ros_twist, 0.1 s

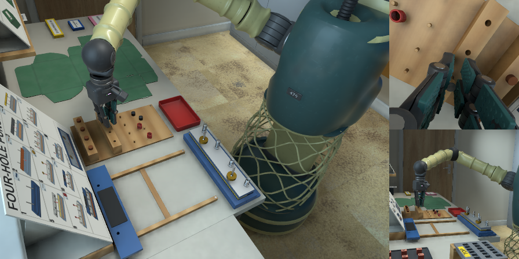R 784 -345 80, 0 0 -100, 100 0 0, 12. Base. Camera 1132 301 756, -55 -45 -70, -70 71 11

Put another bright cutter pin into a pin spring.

twist: {linear: {x: -0.020, y: 0.025, z: 0.125}, angular: {x: 0.00, y: 0.00, z: 0.00}}
gripper: {position: 0.000}
cmd_vel: {linear: {x: 0.000, y: 0.000}, angular: {z: 0.00}}
